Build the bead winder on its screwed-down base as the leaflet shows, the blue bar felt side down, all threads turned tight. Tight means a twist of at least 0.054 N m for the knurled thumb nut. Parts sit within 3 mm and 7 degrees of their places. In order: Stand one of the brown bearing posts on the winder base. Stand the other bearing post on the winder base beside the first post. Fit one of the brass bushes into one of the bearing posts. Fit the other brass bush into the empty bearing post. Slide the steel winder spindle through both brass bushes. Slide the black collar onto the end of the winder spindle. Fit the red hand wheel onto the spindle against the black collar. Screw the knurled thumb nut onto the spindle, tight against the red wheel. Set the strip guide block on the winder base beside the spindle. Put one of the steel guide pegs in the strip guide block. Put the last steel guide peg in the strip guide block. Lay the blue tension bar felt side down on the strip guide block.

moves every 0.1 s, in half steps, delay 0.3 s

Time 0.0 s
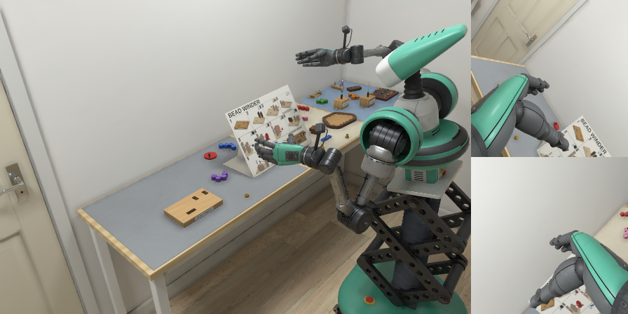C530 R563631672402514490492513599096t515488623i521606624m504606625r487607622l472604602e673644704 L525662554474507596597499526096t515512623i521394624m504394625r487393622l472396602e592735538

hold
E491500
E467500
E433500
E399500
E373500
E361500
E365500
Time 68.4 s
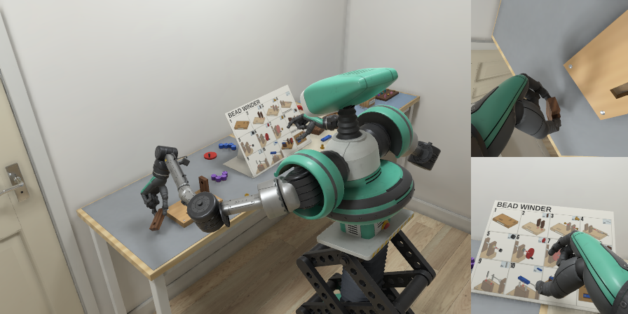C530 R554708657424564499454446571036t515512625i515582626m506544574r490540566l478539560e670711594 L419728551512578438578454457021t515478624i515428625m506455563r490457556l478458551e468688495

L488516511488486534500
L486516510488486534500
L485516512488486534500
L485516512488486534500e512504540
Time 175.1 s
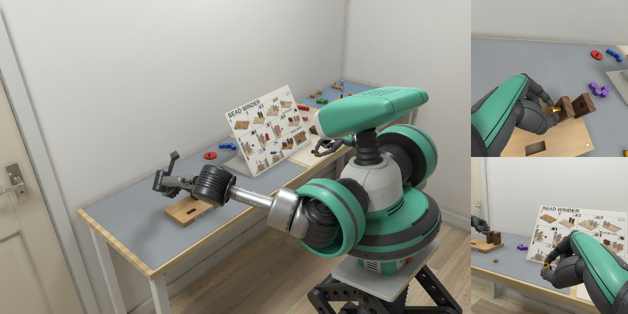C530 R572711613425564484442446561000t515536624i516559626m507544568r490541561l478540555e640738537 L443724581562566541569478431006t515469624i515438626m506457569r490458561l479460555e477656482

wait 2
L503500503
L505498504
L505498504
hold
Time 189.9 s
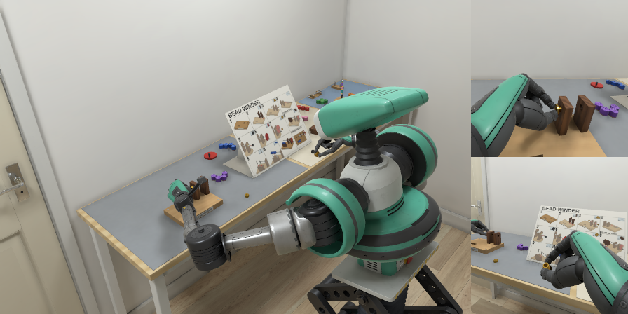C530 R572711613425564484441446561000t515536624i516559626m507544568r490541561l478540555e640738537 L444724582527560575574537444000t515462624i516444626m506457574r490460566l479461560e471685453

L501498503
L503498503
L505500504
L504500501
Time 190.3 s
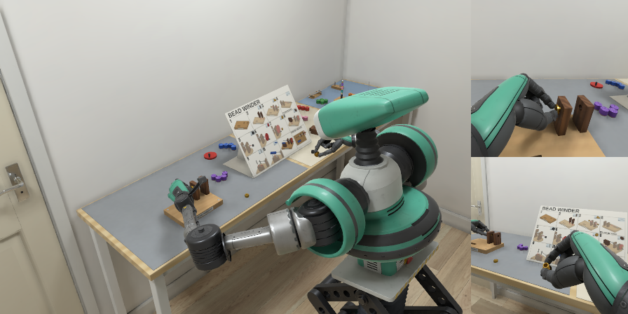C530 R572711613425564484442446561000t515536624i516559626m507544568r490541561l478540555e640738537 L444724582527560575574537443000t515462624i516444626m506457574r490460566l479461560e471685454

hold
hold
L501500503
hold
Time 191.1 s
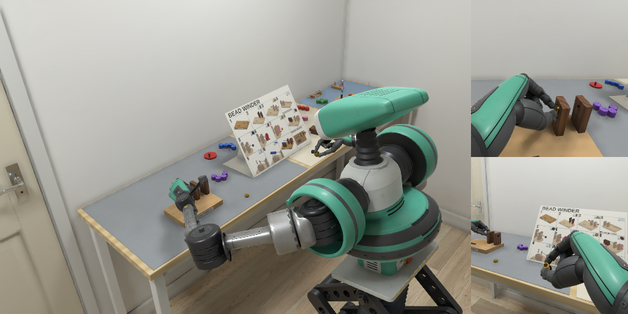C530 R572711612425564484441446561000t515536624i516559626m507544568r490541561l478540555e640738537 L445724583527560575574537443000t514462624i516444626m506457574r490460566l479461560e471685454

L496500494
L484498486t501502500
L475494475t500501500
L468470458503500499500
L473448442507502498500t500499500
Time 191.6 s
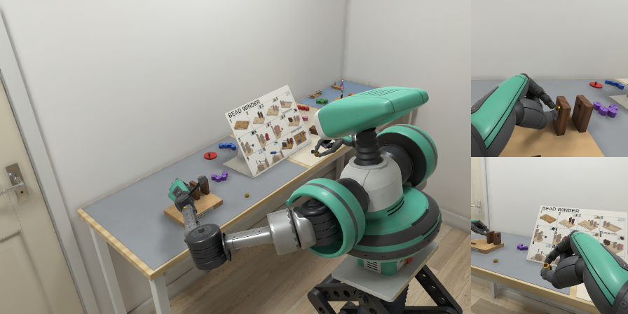C530 R573711613425564484442446561000t515536624i516559626m507544568r490541561l478540555e640738537 L444724582528560575574537443000t515462625i516444626m506457574r490460566l479461560e471685454

L490452423515504499500
L512472409519504500500
L518486409516498503500
L518486422511492504500
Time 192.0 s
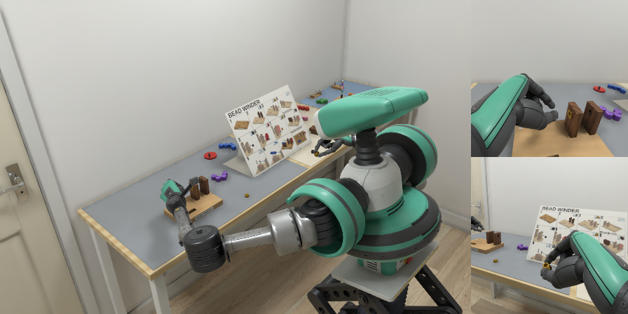C530 R572711613425564484442446561000t515536624i516559626m507544568r490541561l478540555e640738537 L439717573528557577574538444000t515463625i516444626m506457574r490460566l479461560e470681447

L519488430506490506500
L520488433501486509500
L519486432496482513500
L517486436490480516500
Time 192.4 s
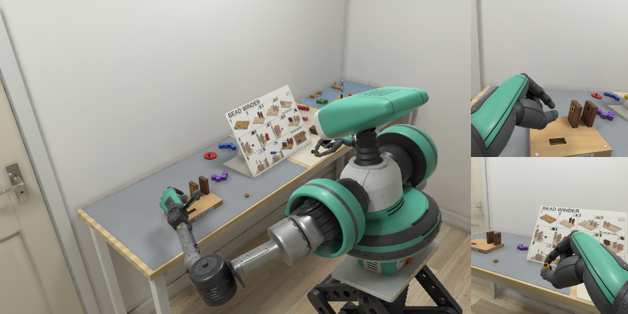C530 R572711612425564484442446561000t515536624i516559626m507544568r490541561l478540555e640738537 L442713555525550583574545450000t516462625i516444626m506457574r490460566l479461560e476688428

L515486442485480520500
L514488452483482520500
L510492465487488514500e515480469
L507494479491492508500e510488482
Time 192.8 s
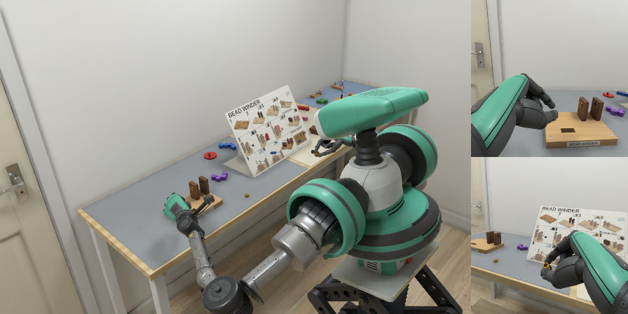C530 R573711612425564484442446561000t515536624i516559626m507544568r490541561l478540555e640738537 L445710542509556582575551458000t516462625i516444626m506457574r490460566l479461560e484692413

L503498491e504494493
hold
L498502499500500500500
hold
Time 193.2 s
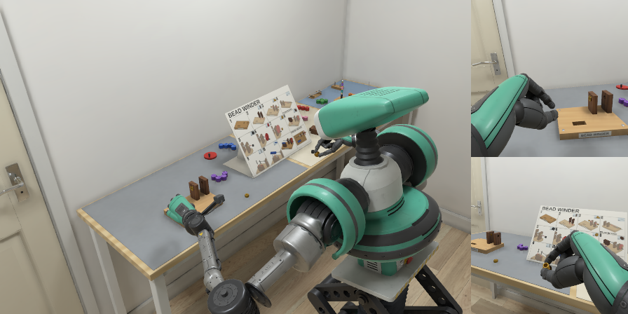C530 R573711613425564484442446561000t515536624i516559626m507544568r490541561l478540555e640738537 L447709535496563577574554459000t516462625i516444626m506457574r490460566l479461560e488688406

L500500500
hold
Le506518500
Le514538503
Le518548504
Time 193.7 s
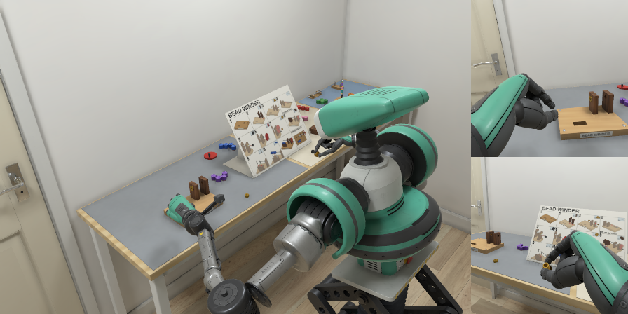C530 R572711613425564484442446561000t515536624i516559626m507544568r490541561l478540555e640738537 L446709535496564577573554459000t516462625i516444626m506457574r490460566l479461560e488688406

L502498501e521550507
Le524554510
Le527558515
L499500502e528562518
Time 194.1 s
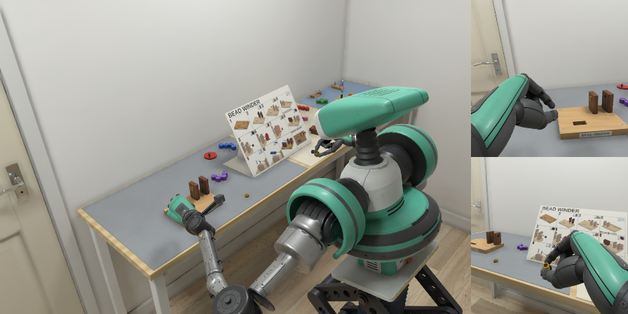C530 R572711613425564484442446561000t515536624i516559626m507544568r490541561l478540555e640738537 L446709535496564577574554459000t516462625i516444626m506457574r490460566l479461560e490694407

L501500503e532564524
Le536568531
L502498501e542570537
Le533556534
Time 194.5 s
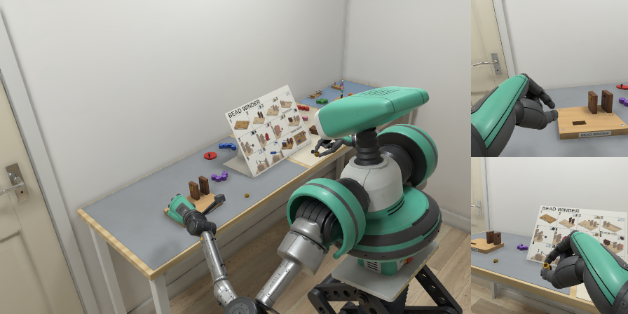C530 R573711612425564484442446561000t515536624i516559626m507544568r490541561l478540555e640738537 L447709535496563577574554459000t516462625i516444626m506457574r490460566l479461560e495705409

hold
hold
hold
hold
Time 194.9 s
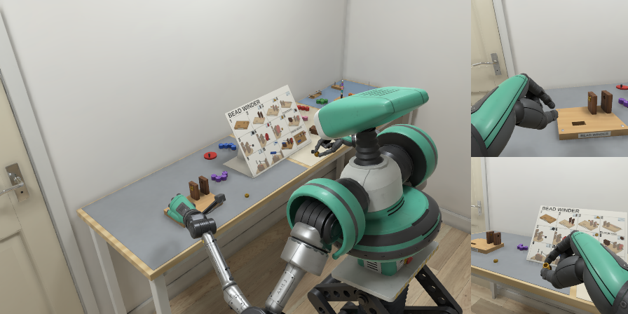C530 R573711613425564484442446561000t515536624i516559626m507544568r490541561l478540555e640738537 L447709535496563577574554459000t516462625i516444626m506457574r490460566l479461560e503718416

hold
B503504500
B510511500
B519521500
B526530501
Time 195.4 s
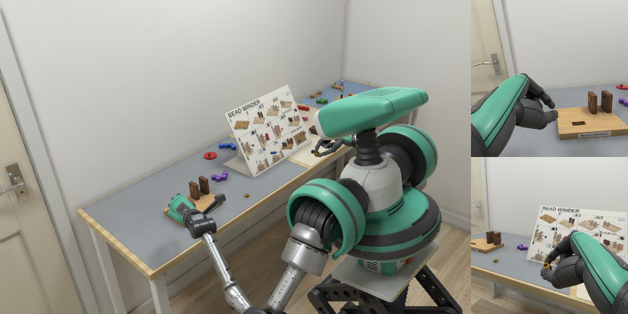C530 R573711613425564484442446561000t515536624i516559626m507544568r490541561l478540555e640738537 L447709535496564577574554459000t516462625i516444626m506457574r490460566l479461560e503719416

L491506501 B532538501
B537543501
B541546500
B542548501
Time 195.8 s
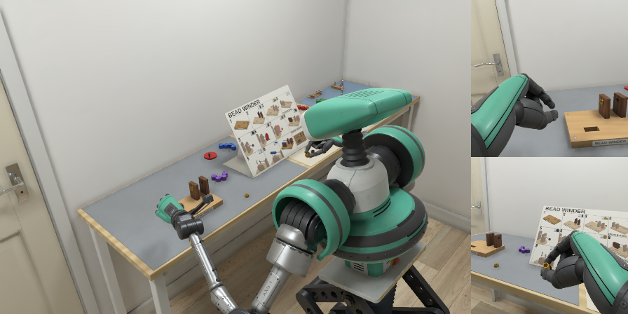C530 R560711612425564484442446561000t515536624i516559626m507544568r490541561l478540555e630738537 L434709534495564577574554459000t516462625i516444626m506457574r490460566l479461560e493719416

B542548501
B541547501
B538543501
B533538501
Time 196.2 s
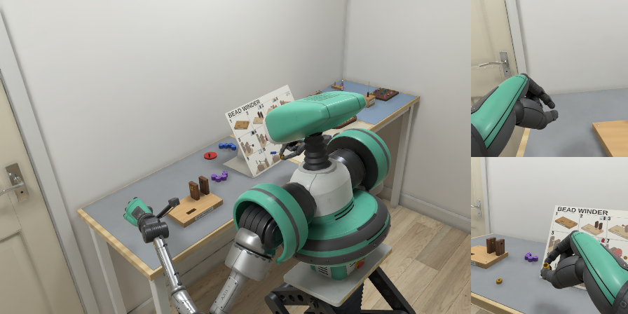C530 R534711611425564484441446561000t515536624i516559626m507544568r490541561l478540555e605738536 L408709533495564577574554460000t516462625i516444626m506457574r490460566l479461560e468719415

B527531500
B520523500
B512514500
hold
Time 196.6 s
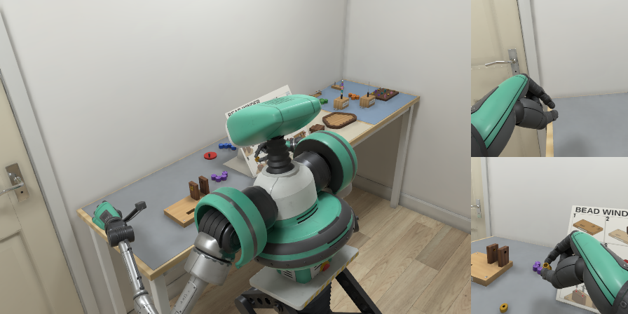C530 R510711610425564484441446560000t515536624i516559626m507544568r490541561l478540555e581738535 L385710532496564577574554460000t516462625i516444626m506457574r490460566l479461560e445719413

hold
hold
hold
hold
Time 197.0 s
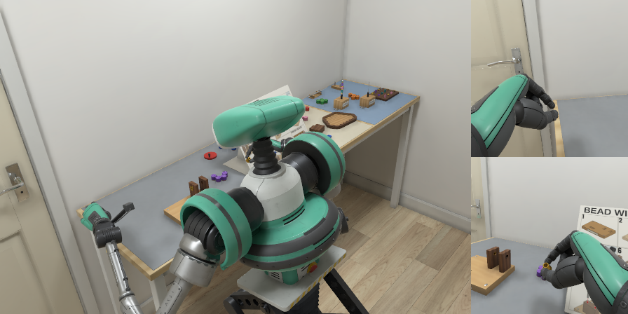C530 R504711609425564484441446560000t515536624i516559626m507544568r490541561l478540555e572738535 L378710531496564577574554460000t516462625i516444626m506457574r490460566l479461560e436719413

hold
hold
hold
R479498499503502491500
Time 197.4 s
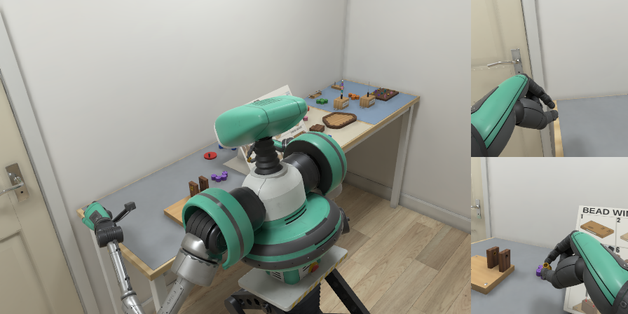C530 R504711610425564484441446560000t515536624i516559626m507544568r490541561l478540555e573738535 L379709531495564577574554460000t516462625i516444626m506457574r490460566l479461560e436719413

R454496499509506480500
R435494499514508471500
R429496499515508467500
R426498500514508467500
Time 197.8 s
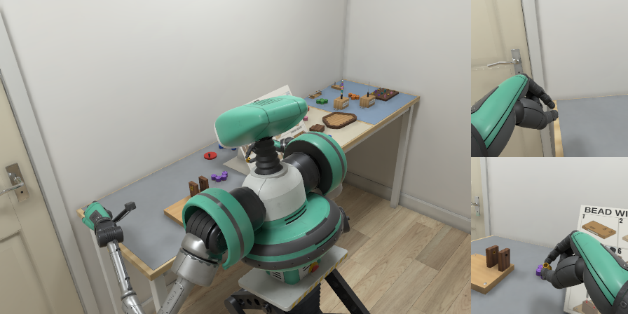C530 R502711610428568486439448560000t515536624i516559626m507544568r490541561l478540555e573738535 L379709531495564577574554460000t516462625i516444626m506457574r490460566l479461560e436719413

R424500499514510467500
R424504499515510467500e467486559
R423508497515510467500
R423512497514510467500
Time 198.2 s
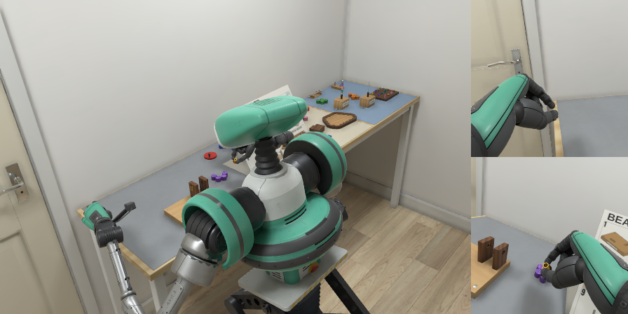C530 R488712610445583497432457559000t515536624i516559626m507544568r490541561l478540555e572736545 L379709531495564577574554460000t516462625i516444626m506457574r490460566l479461560e436719413

R424516499514510467500
R424518499515508467500
R422522499515508467500
R422524499515510467500
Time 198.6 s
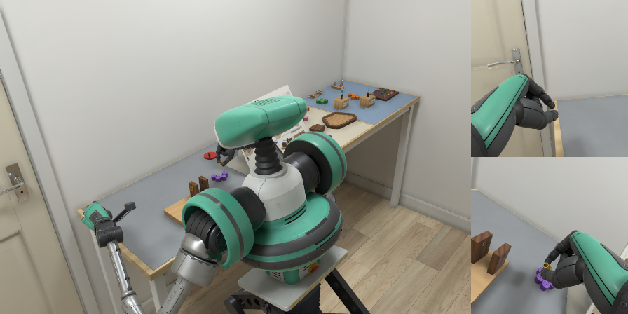C530 R473714610467594509427468560000t515536624i516559626m507544568r490541561l478540555e564732558 L379709531495564577574554460000t516462625i516444626m506457574r490460566l479461560e436719413

R423528497514510467500
R423530497514508467500
R423534497514508465500
R422538499516508465500
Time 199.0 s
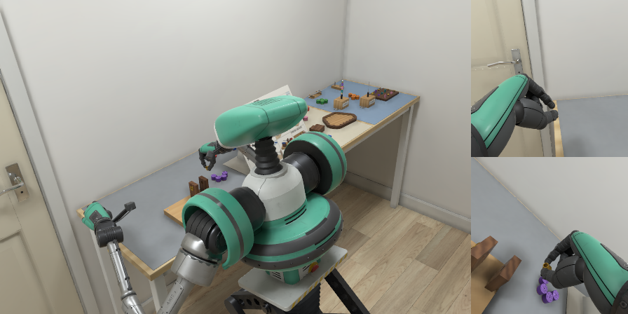C530 R458719611492597522425480562000t515536624i516559626m507544568r490541561l478540555e550727567 L379709531495564577574554460000t516462625i516444626m506457574r490460566l479461560e436719413

R421542496515508467500e415460502
R421548496515508467500e416450503
R427548498513508468500
R443546499510506476500
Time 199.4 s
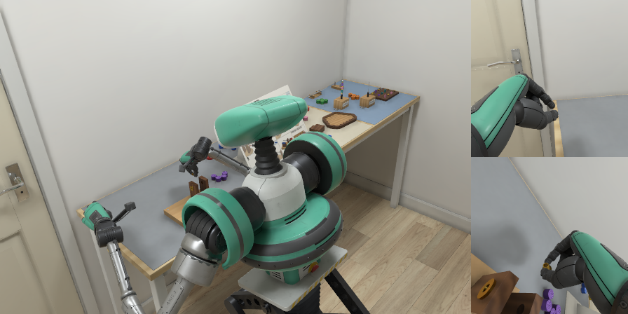C530 R444727611518593532425492566000t515536624i516559626m507544568r490541561l478540555e532721569 L379709531495564577574554460000t516462625i516444626m506457574r490460566l479461560e436719413

R461546497507504486500
R480540497503502492500
R494532498501500498500
R501518498
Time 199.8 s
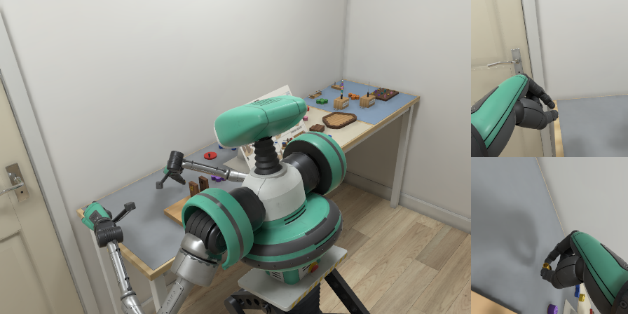C530 R431735612539584538428501570000t515536624i516559626m507544568r490541561l478540555e515711568 L379709531495564577574554460000t516462625i516444626m506457574r490460566l479461560e436719413

hold
hold
hold
Rt501503499i501497499
